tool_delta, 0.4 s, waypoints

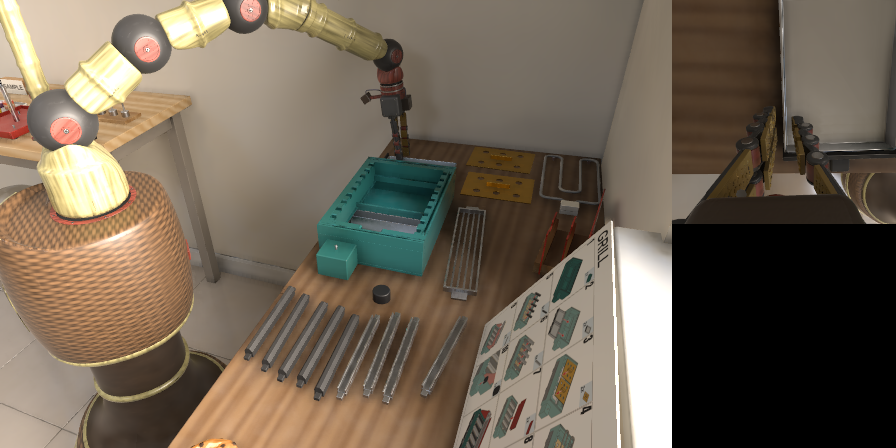R 149 637 1326, 13 99 -5, -35 0 -94, 18. Base. Camera 1458, -3 55 83, 100 6 0

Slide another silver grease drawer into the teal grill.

R500500516500500500482 B500500500
